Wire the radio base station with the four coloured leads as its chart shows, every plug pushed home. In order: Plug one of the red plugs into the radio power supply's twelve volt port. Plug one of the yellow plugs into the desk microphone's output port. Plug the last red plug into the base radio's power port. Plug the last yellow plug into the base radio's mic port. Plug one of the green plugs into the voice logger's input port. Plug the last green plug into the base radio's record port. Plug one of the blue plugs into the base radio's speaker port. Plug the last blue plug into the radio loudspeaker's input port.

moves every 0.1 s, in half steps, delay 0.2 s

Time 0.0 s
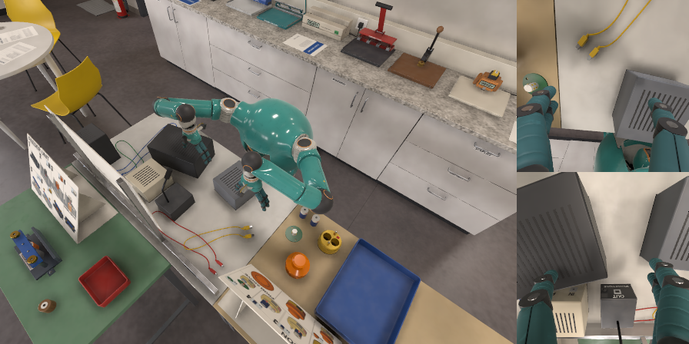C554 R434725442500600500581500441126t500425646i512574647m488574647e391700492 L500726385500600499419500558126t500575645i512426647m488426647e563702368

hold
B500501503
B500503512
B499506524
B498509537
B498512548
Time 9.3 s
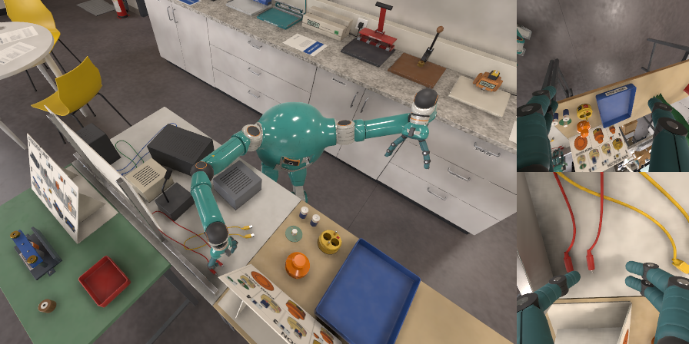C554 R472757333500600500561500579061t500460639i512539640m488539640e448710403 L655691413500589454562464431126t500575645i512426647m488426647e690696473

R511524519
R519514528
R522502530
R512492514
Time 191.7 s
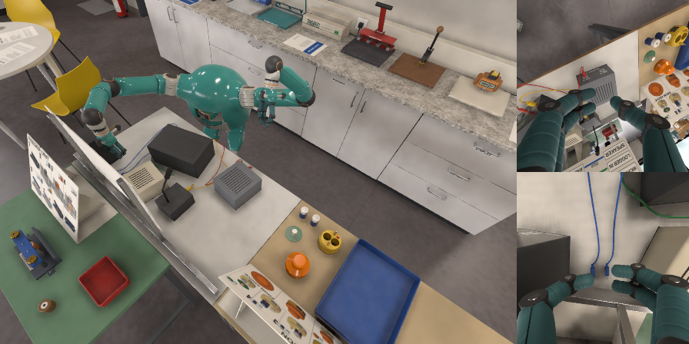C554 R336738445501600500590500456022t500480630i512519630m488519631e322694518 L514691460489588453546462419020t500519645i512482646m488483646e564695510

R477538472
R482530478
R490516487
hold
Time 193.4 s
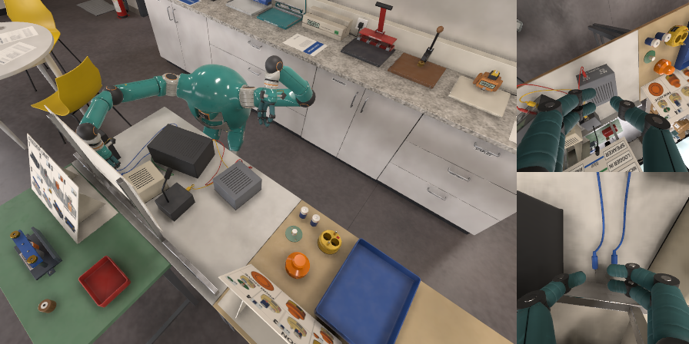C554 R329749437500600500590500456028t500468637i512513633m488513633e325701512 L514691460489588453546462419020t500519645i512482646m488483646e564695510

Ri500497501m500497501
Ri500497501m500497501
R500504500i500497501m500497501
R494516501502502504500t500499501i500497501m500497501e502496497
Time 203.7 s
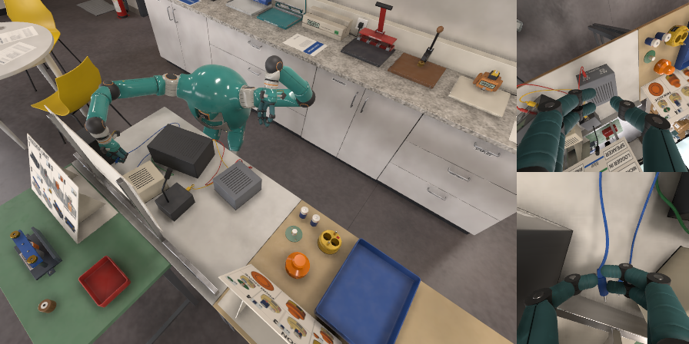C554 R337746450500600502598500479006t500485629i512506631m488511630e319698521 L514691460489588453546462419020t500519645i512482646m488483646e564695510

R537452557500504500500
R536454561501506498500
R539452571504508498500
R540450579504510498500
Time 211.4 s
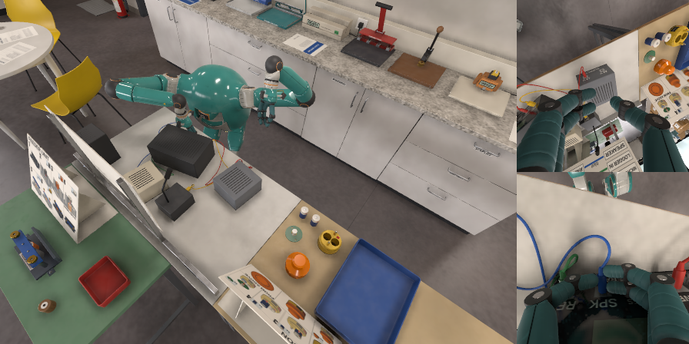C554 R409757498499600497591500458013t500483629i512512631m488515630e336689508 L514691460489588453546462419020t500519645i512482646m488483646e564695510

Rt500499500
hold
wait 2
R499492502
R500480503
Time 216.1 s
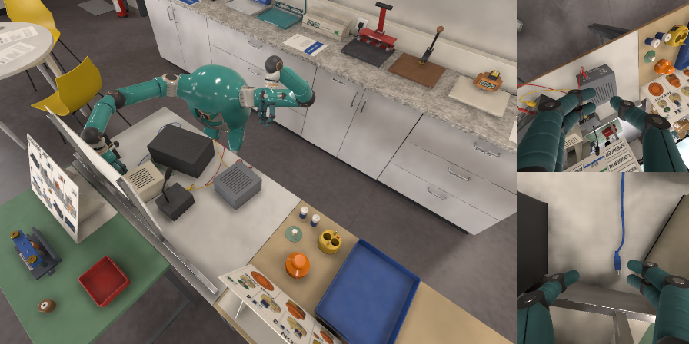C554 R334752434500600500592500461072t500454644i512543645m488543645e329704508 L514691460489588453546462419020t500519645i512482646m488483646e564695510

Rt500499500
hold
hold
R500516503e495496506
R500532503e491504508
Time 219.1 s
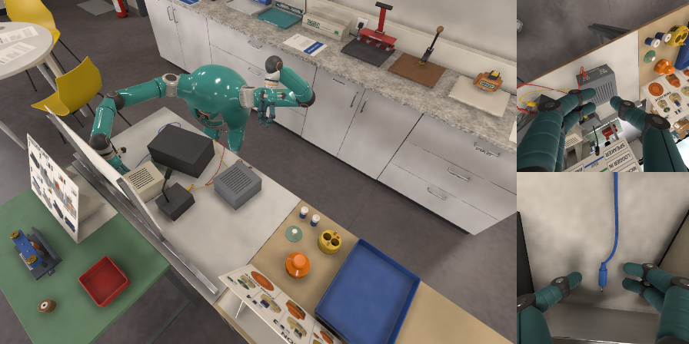C554 R336764436499600500587501451047t500467633i512531632m488530632e325709509 L514691460489588453546462419020t500519645i512482646m488483646e564695510

R500514500t500503500i500494500m500495500
R500512500t500503501i500495500m500495500
Rt500507501i500496501m500495501
Rt500505501i500496501
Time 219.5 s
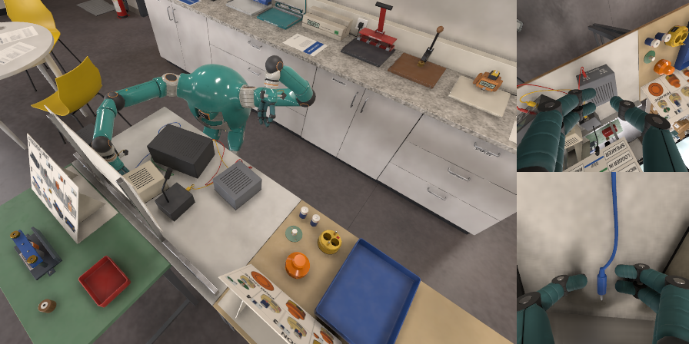C554 R337766435500600500587500451033t500472629i512522630m488522630e325709509 L514691460489588453546462419020t500519645i512482646m488483646e564695511

Rt500504501i500496501m500495501
R497508500t500503500i500495500m500495500
Rt500504500i500495500m500495500
R499506502t500504500i500495500m500495500
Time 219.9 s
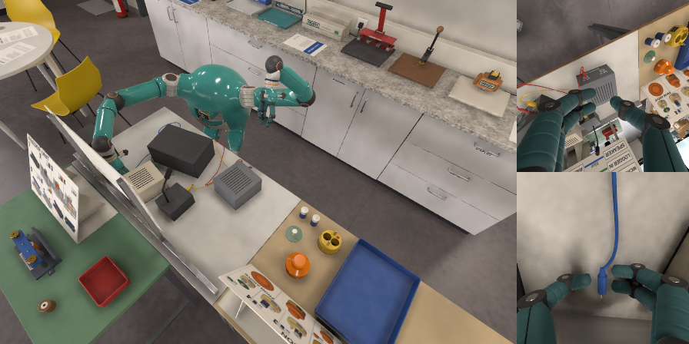C554 R337766436499600500587500451023t500477629i512517630m488517630e325709509 L514691460489588453546462419020t500519645i512482646m488483646e564695511

Rt500504501i500496501m500496501
Rt500504501i500496501m500496501
Rt500504501i500496501m500496501
Rt500505500i500495500m500495500
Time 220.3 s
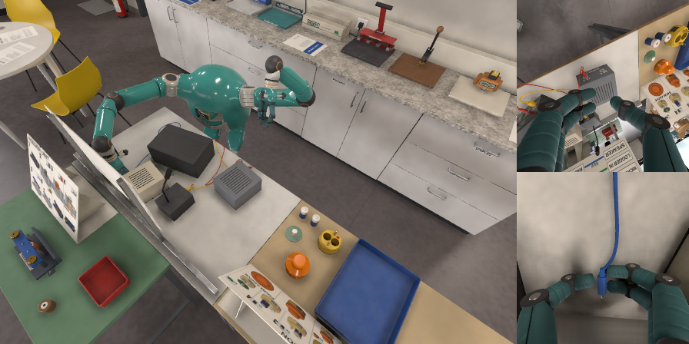C554 R337766436499600500587500451013t500482629i512512630m488512630e325709510 L514691460489588453546462419020t500519645i512482646m488483646e564695510

Rt500499500i500495500m500495500
Rt500499500i500495500m500500499
Ri500495500m500501500
Ri500495500
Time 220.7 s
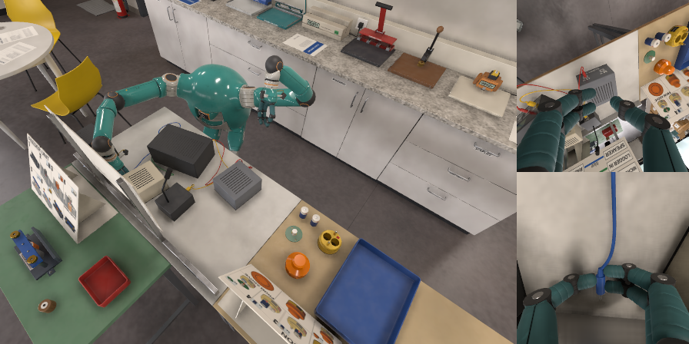C554 R337766436499600500587500451008t500483629i512508631m488508631e325709509 L514691460489588453546462419020t500519645i512482646m488483646e564695510

Ri500495500
Rt500502500i500499500
Rt500505499i500498499m500497499
Rt500507498i500497498m500495498
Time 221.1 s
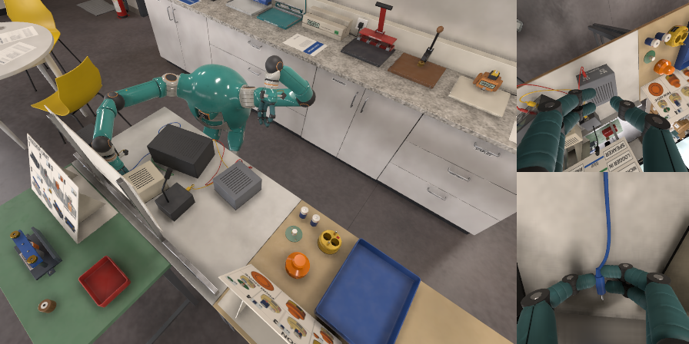C554 R337766436500600500587500451008t500483629i512505631m488510631e325709509 L514691460489588453546462419020t500519645i512482646m488483646e564695510

Rt500508496i500495497m500494497
hold
hold
R499486502t500507497
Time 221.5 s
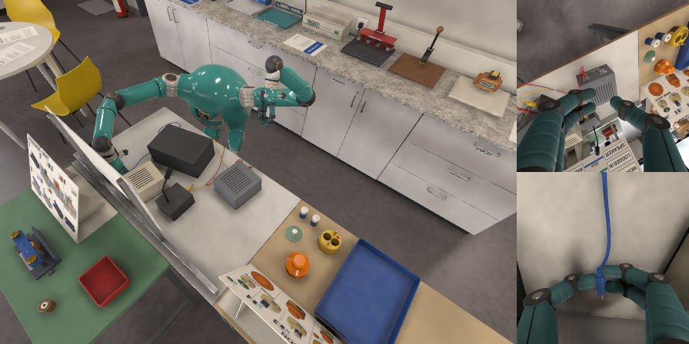C554 R337766436499600500587500451006t500485629i512506630m488509630e325709509 L514691460489588453546462419020t500519645i512482646m488483646e564695510

R501472506
R511456521500502500500
R521452542
R527452557500504500500
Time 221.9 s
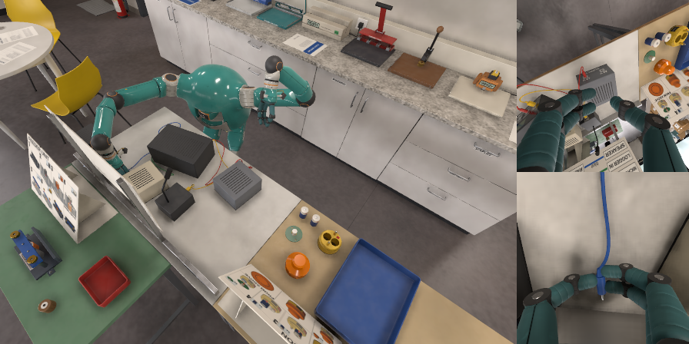C554 R338761438499600500587501450006t500485629i512506630m488509630e324707511 L514691460489588453546462419020t500519645i512482646m488483646e564695510

R531460567500506500500
R529466576500506500500e465476554
R521472580500508500500e467474558
R506480583501510498500
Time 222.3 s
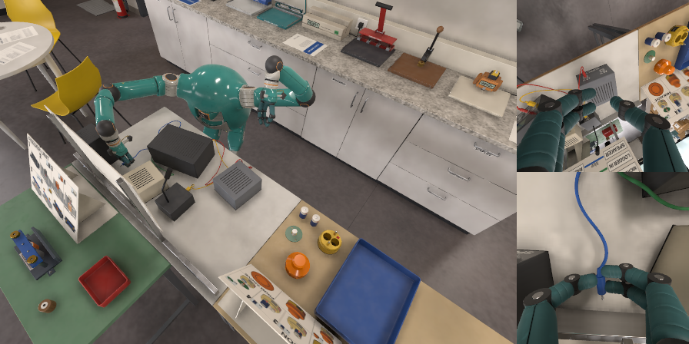C554 R344752451499600499585501447006t500485629i512506630m488509630e317702521 L514691460489588453546462419020t500519645i512482646m488483646e564695511

R491490587501512498500
R473500583500512500500
R462510577500512500500
R450518567501510498500
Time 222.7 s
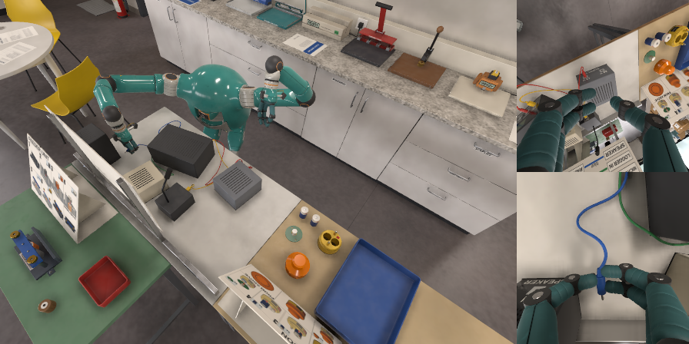C554 R342750469498600498580500440006t500485629i512506630m488509630e309699536 L514691460489588453546462419020t500519645i512482646m488483646e564695510

R443524557501508498500
R443526544500506500500
R446526534500506500500
R454522523
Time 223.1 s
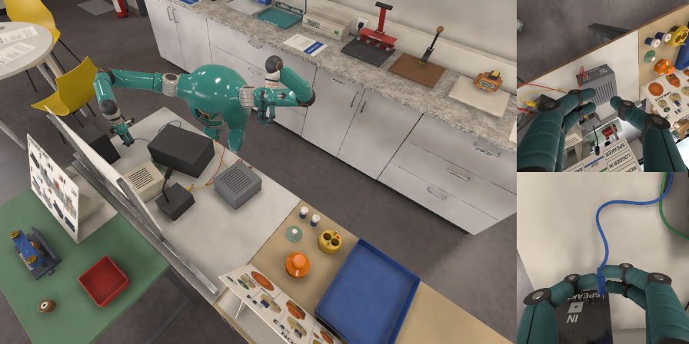C554 R331754482499600498576500435006t500485629i512506631m488509630e304701552 L514691460489588453546462419020t500519645i512482646m488483646e564695510

R465516516502502501500
R481510508502502501500
R493502502
hold
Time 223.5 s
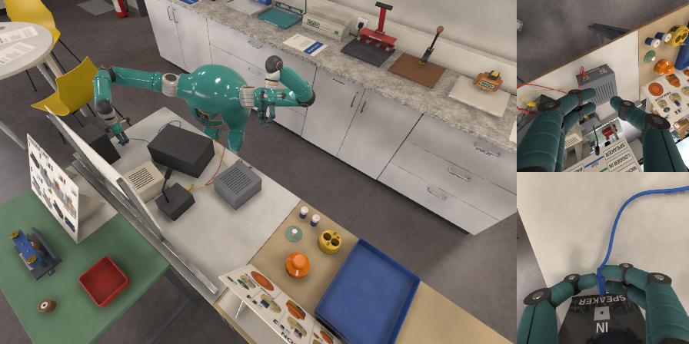C554 R324758486499600499575500433006t500485629i512506631m488509630e303702558 L514691460489588453546462419020t500519645i512482646m488483646e564695510

R500500500
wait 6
R493498492501498498500
R485498483501496498500
R482498481501494498500
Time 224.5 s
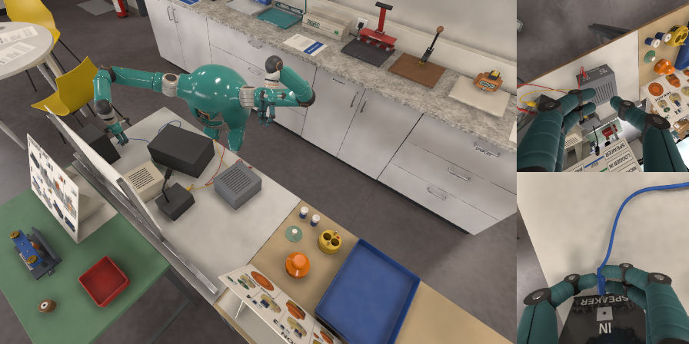C554 R323758486499600499575500433006t500485629i512506631m488509630e303702558 L514691460489588453546462419020t500519645i512482646m488483646e564695510

R482498484501494498500
R485498486
R491500488
R493500489
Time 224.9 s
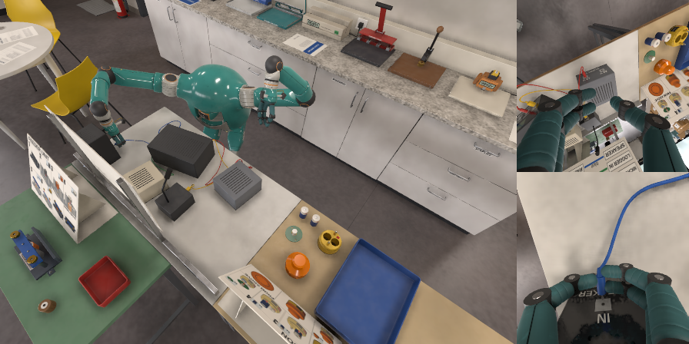C554 R320757482500600500577500436006t500485629i512506631m488509630e303703555 L514691460489588453546462419020t500519645i512482646m488483646e564695510

R493500492
hold
hold
R500500497
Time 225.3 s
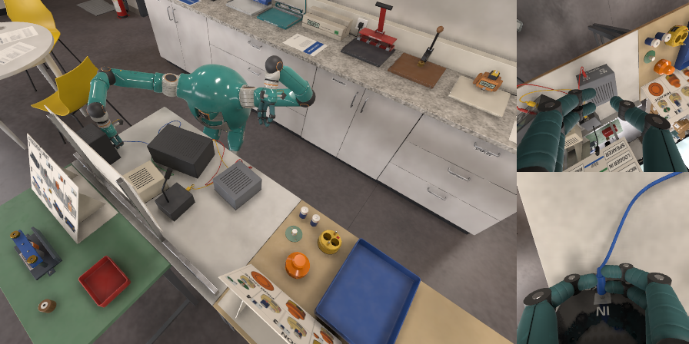C554 R318758480500600500577500436006t500485629i512506631m488509630e303703553 L514691460489588453546462419020t500519645i512482646m488483646e564695510

hold
R498500496
R495500493497500500500
R493500492495500503500
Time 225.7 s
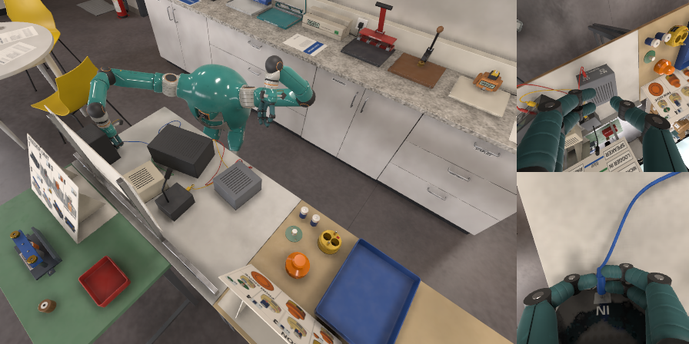C554 R318758480500600500577500436006t500485629i512506631m488509630e303703553 L514691460489588453546462419020t500519645i512482646m488483646e564695510

R493498489493500505500
R491498488493500505500
R490500487493500505500
R490500487493500505500
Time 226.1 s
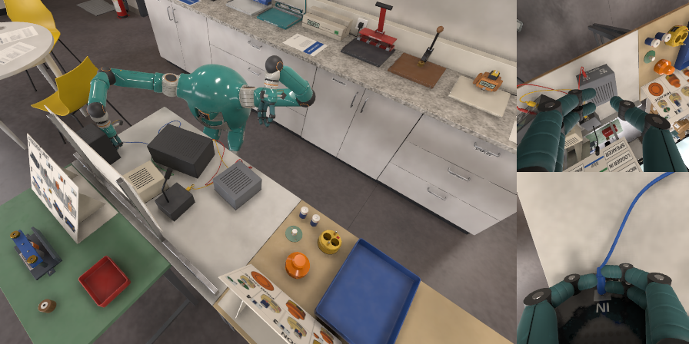C554 R318757479498600497577500436006t500485629i512506631m488509630e303703554 L514691460489588453546462419020t500519645i512482646m488483646e564695510

R491500488495502503500
hold
hold
hold
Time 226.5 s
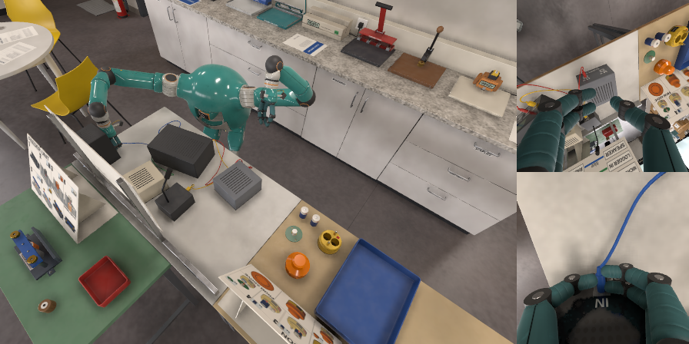C554 R317758478495600494577500436006t500485629i512506631m488509630e303703554 L514691460489588453546462419020t500519645i512482646m488483646e564695510

hold
R493500492
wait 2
R497500498
R500500500
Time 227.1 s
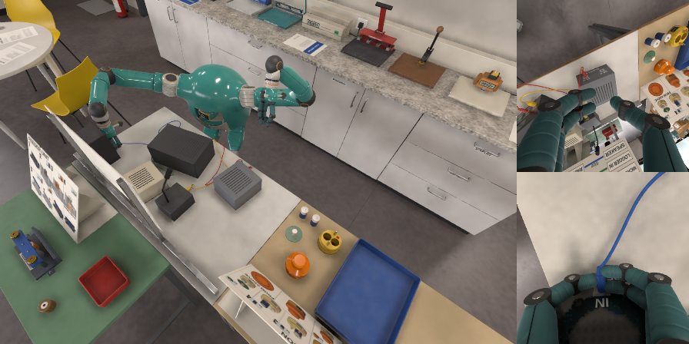C554 R316758477495600493577500436006t500485629i512506631m488509630e303703554 L514691460489588453546462419020t500519645i512482646m488483646e564695510

R500500503
R502500504
hold
hold
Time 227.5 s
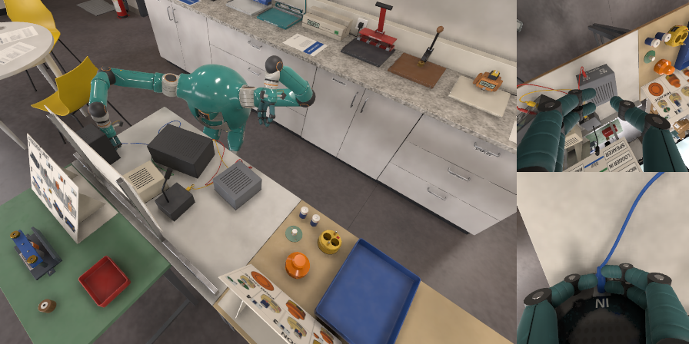C554 R316757478495600493577500436005t500485629i512506631m488509630e303703555 L514691460489588453546462419020t500519645i512482646m488483646e564695510

Rt500506497i500496498m500495498
Rt500502499i500502499m500501499
Rt500497501i500510500m500507500
Rt500495501i500510500m500509500
Rt500495501i500511500m500509500
Rt500497500i500506500m500505500
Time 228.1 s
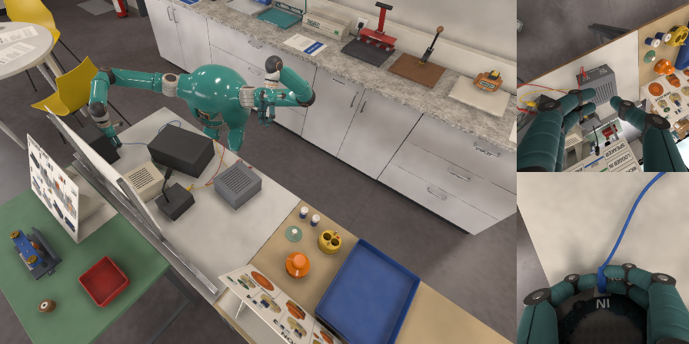C554 R317758478495600493577500436014t500483630i512513630m488514630e303703555 L514691460489588453546462419020t500519645i512482646m488483646e564695510

Ri500503500m500501500
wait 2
R500498500
R502492501t500501500
R503480502
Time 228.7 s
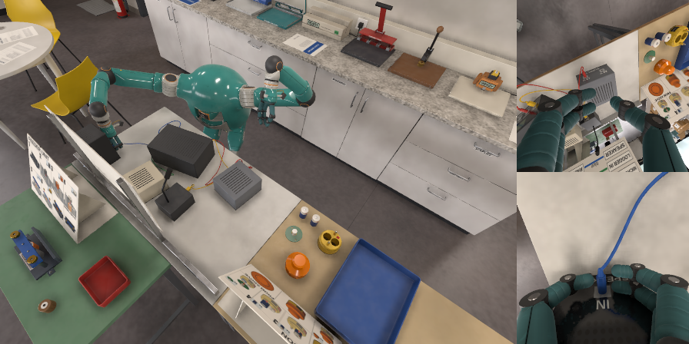C554 R317758478495600493577500436022t500480630i512519630m488518630e303703555 L514691460489588453546462419020t500519645i512482646m488483646e564695510

R505470507
R508464509
R513458515499498502500
R524448524499496502500
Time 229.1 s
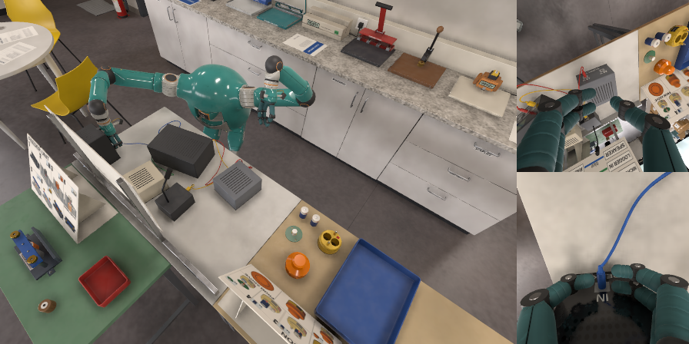C554 R317753479495600493577500436021t500481630i512519630m488518630e303702555 L514691460489588453546462419020t500519645i512482646m488483646e564695510

R534436537498494503500
R545424550495492503500
R553416559495490503500
R554416560495488503500
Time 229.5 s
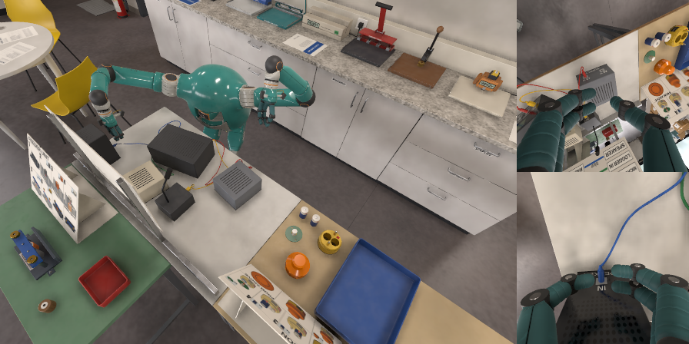C554 R323740485493599491579500438021t500481630i512519630m488518630e303699560 L514691460489588453546462419020t500519645i512482646m488483646e564695510

R551424555496488505500
R547432550496490505500
R542440543496492502500e506482502
R536448538496492502500
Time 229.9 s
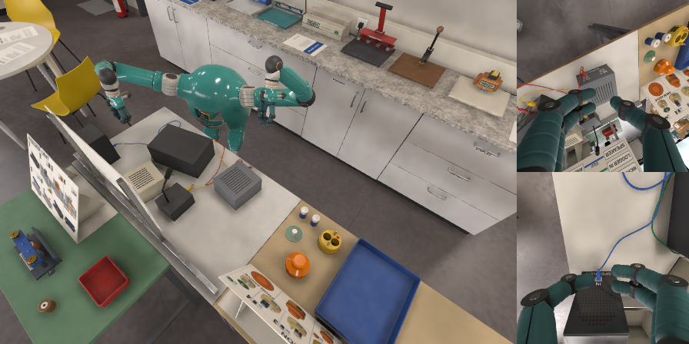C554 R334723497491598485584500445021t500481630i512519630m488518630e304697563 L514691460489588453546462419020t500519645i512482646m488483646e564695510

R528458532499492502500
R522468524499494502500
R516476515
hold
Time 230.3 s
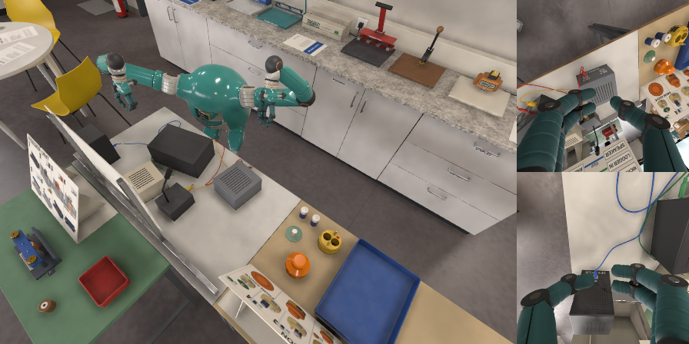C554 R342713505490598482587500450021t500481630i512519630m488518630e305694563 L514691460489588453546462419020t500519645i512482646m488483646e564695510

R502498501
hold
hold
Rt500491500i500508500m500509500 Lt500509500i500491500m500491500
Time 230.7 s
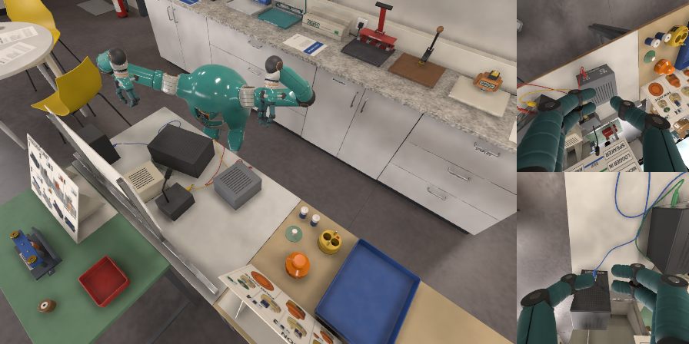C554 R343710506490598482587500451021t500481630i512519630m488518630e305693562 L514691460489588453546462419020t500519645i512482646m488483646e564695510

Rt500485502i500517505m500517505 Lt500517500i500482500m500482500
Rt500483509i500523516m500524516 Lt500524500i500476500m500475500
Rt500474515i500525515m500525515 Lt500526500i500473500m500473500
Rt500475512i500522508m500522508 Lt500526500i500473500m500472500
Rt500473506i500524502m500523502 Lt500527500i500477500m500475500
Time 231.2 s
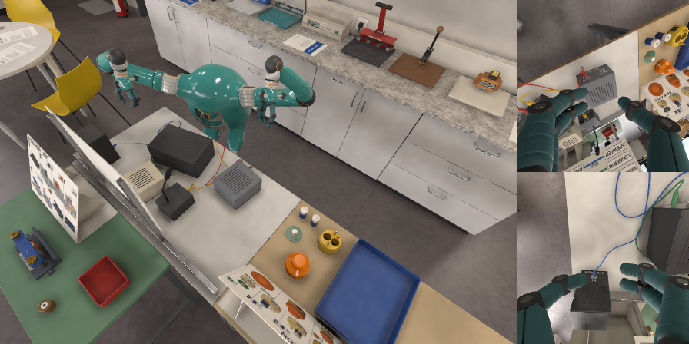C554 R343710506490598482587500451058t500464636i512539642m488539642e305693562 L514691460489588453546462419059t500539646i512463647m488463647e564695511

Rt500476502i500524500m500524500 Lt500522500i500479500m500476499
Lt500512500i500487500
Lt500505500i500490499
Rt500497499i500502500 Lt500505499m500498500
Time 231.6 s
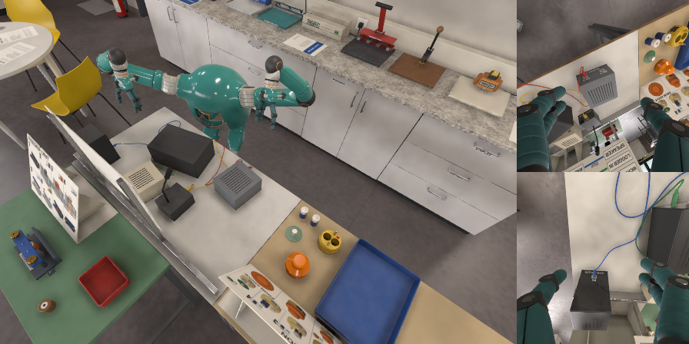C554 R343710506490598482587500451122t500430646i512570647m488569647e305693562 L514691460489588453546462419122t500570646i512433647m488430647e564695511

Lt500503500
hold
hold
hold
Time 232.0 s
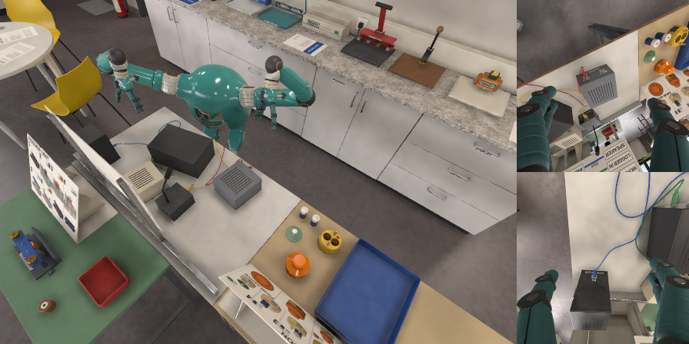C554 R343710506490598482587500451126t500425645i512574646m488574646e305693562 L514691460489588453546462419126t500576646i512426646m488426646e564695510

hold
hold
Lt500500499
hold
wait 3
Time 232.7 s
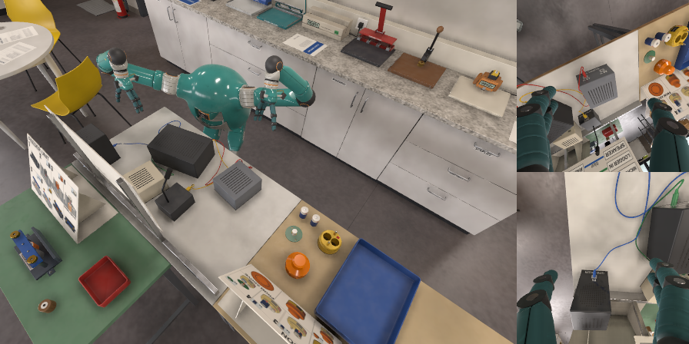C554 R343710506490598482587500451126t500425645i512574646m488574646e305693562 L514691460489588453546462419126t500575645i512426646m488426646e564695510

hold
hold
hold
hold
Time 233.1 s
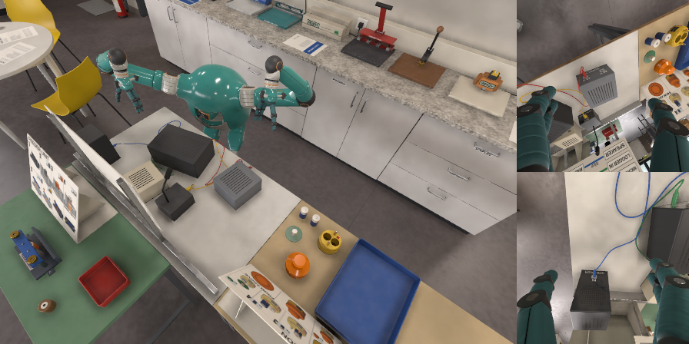C554 R343710506490598482587500451126t500425645i512574646m488574646e305693562 L514691460489588453546462419126t500575645i512426646m488426646e564695510

hold
hold
hold
hold
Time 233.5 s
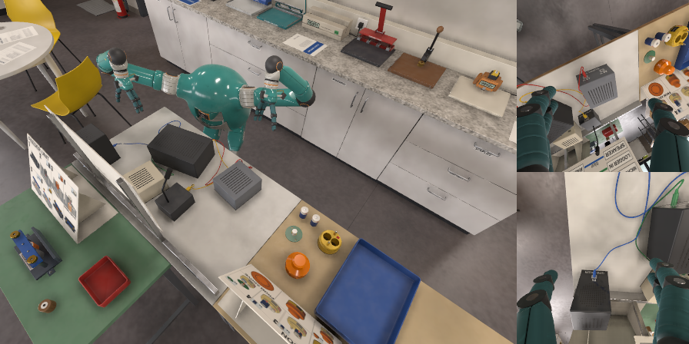C554 R343710506490598482587500451126t500425645i512574646m488574646e305693562 L514691460489588453546462419126t500575645i512426646m488426646e564695510

done
